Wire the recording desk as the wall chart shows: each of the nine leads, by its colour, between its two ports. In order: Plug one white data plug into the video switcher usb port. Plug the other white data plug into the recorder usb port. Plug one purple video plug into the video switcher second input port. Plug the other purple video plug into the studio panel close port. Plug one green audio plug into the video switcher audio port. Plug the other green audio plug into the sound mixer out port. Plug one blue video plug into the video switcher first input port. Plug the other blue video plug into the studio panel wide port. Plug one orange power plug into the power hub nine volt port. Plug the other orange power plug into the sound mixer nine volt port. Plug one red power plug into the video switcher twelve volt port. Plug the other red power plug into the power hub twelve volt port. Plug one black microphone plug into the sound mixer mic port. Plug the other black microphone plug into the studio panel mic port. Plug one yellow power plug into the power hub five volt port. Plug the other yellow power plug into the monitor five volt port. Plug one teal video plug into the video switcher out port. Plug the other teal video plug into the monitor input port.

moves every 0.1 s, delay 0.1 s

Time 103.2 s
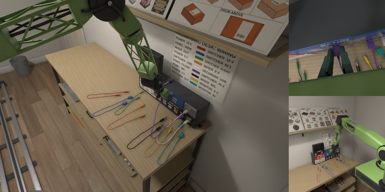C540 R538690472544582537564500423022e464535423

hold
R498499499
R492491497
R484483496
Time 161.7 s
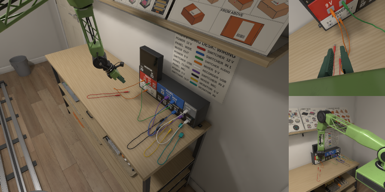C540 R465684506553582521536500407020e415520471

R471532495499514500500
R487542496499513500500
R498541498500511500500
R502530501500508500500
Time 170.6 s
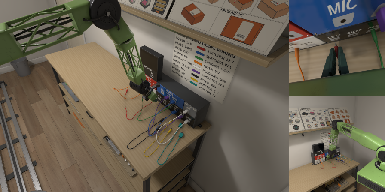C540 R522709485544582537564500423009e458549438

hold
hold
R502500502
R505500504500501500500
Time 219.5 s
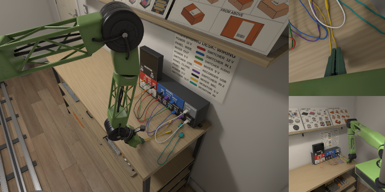C540 R502713404555580527543500410001e482548391

hold
R501500499500501500500 B500500501
R502500494 B500500504
R504500488500502500500 B500500508
R506500483500503500500 B500500512
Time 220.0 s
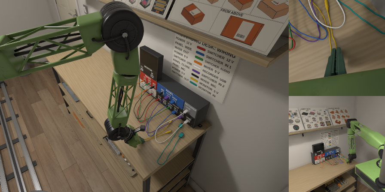C540 R502713403555580526543500410001e482548391

R507500480500503500500 B500500515
R508500476500503500500 B500500518
R509500473500504500500 B500500519
R509500473500504500500 B500500520
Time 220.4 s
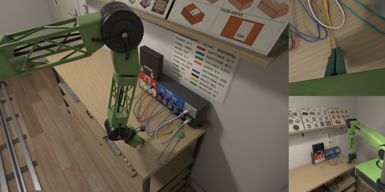C540 R502713403555580526543500410001e482548391

R509500473499504500500 B500500520
R508500473499504500500 B500500519
R508500476500504500500 B500500517
R507500480 B500500515
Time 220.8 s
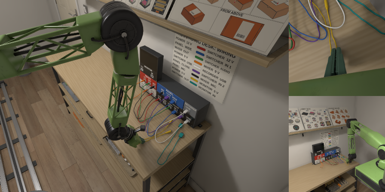C540 R502714403555580526543500410001e481548391

R505500485500502500500 B500500512
R503500490 B500500508
R502500495500501500500
hold
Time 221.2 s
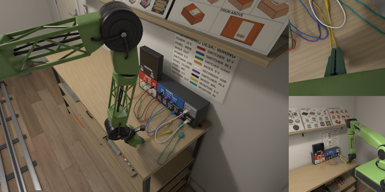C540 R502714404554580526543500410001e481548391

hold
hold
R493500505500502500500
R486500511500505500500
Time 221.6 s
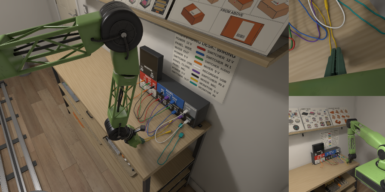C540 R502713404555580526542500409001e481548393

R483500513500506500500
R485500512500505500500
R491500506
hold
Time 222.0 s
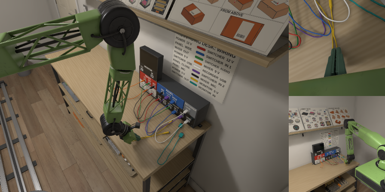C540 R495713409556580522536500407001e477549402

hold
R500500500
R500500500
R502500495500501500500 B500500503
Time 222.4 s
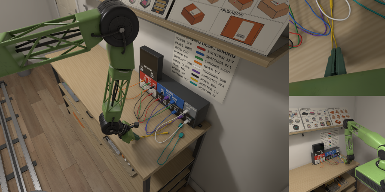C540 R495713409556580522535500406001e477549402

R505500488500502500500 B500500508
R507500483500503500500 B500500513
R508500480500503500500 B500500516
R508500479500503500500 B500500516
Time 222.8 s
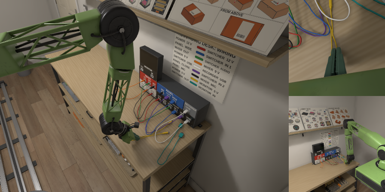C540 R495713408557580521535500406001e477549402

R507500480500503500500 B500500515
R505500485500503500500 B500500512
R503500492 B500500507
hold
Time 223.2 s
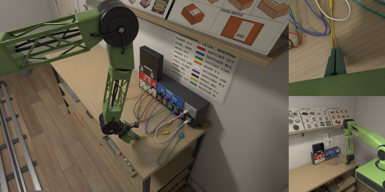C540 R495713409557580521535500406001e477549402

hold
R493500505500503500500
R486500510500505500500
R484500513500506500500
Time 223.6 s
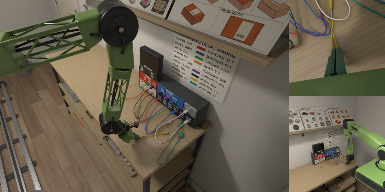C540 R494713409557580520533500406001e476549404

R483501512500506500500
R477501516499508500500
R471501522499511500500
R468500525500513500500
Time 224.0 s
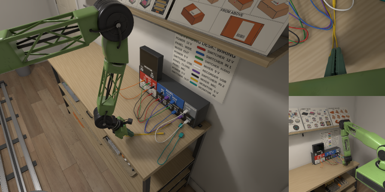C540 R485714415559580514523500403001e470550418

R467500524500513500500
R467501524500513500500
R467501525500513500500
R468501524499512500500
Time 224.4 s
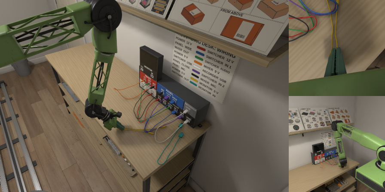C540 R471714426560580503504501400001e456551442

R468501523499512500500
R467500524500512500500
R467500525500512500500
R467500524500512500500
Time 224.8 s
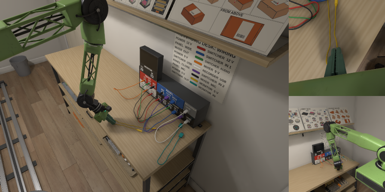C540 R454714438560580490483501401001e433551467

R467501524500512500500
R467501524499511500500
R467500524499510501500
R471500522500509501500
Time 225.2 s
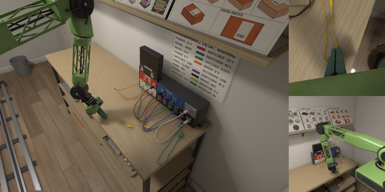C540 R439714449557580480466500406001e414550482

R477500517500507500519
R487500510500504500500
hold
R500500500
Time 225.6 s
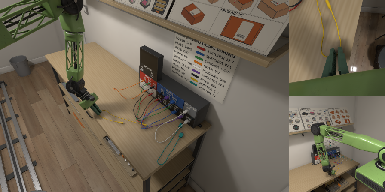C540 R431714455555580475458500409014e406550487

R501498500
R504487498
R511477494
R526480487
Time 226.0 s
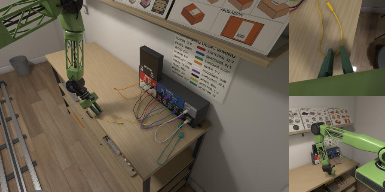C540 R432710454555580475458500409020e408544485

R540489480
R548494477
R548495477
R548496477
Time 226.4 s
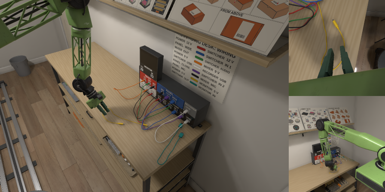C540 R450705446554580475458500409020e426539470

R548497477
R548496476
R546496478
R539497481
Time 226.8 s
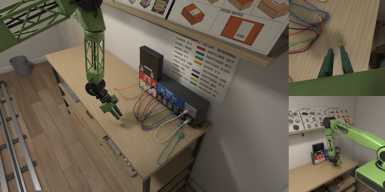C540 R472704436554580475458500409020e443537453

R529497486
R515498493
R505500498
hold
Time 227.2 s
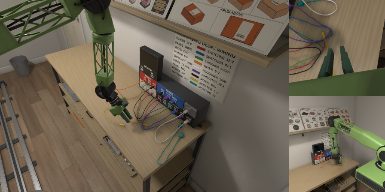C540 R482703431554580475458500409020e448537447

hold
hold
R501505513500497500495
R503511525500493500500
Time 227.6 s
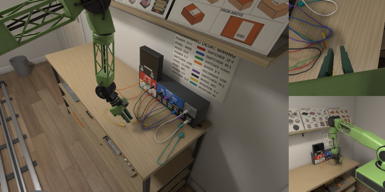C540 R482703431555580475458500409020e448538448

R502518524500493500500
R502523516500494500500
R501521508500496500500
R501514503
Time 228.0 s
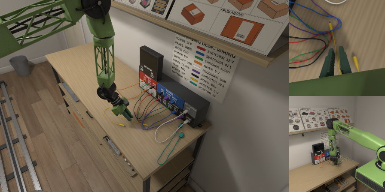C540 R483712440557580480467500406015e447546452

R500507500
R500503500
hold
R499500500500500500485
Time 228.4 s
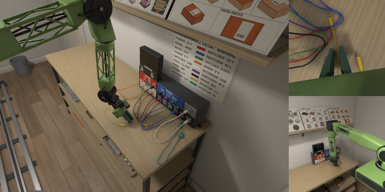C540 R483715441557580481468500405015e447548452

hold
hold
hold
hold
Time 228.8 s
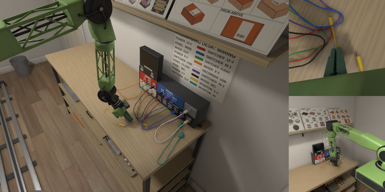C540 R483715441557580481468500405002e447548453

hold
hold
R501501500
hold
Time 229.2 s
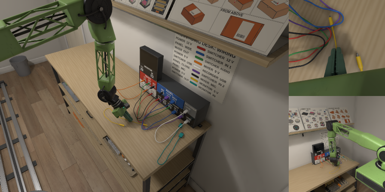C540 R483715441557580481468500405001e447548453

R501501500
hold
hold
R492498503
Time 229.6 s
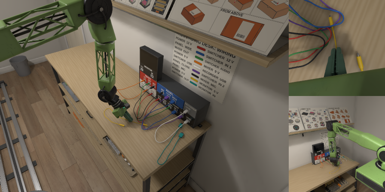C540 R483715441557580481468500405001e447549452

R484496506
R476497509500501499500
R472499511
R469501513500501500500
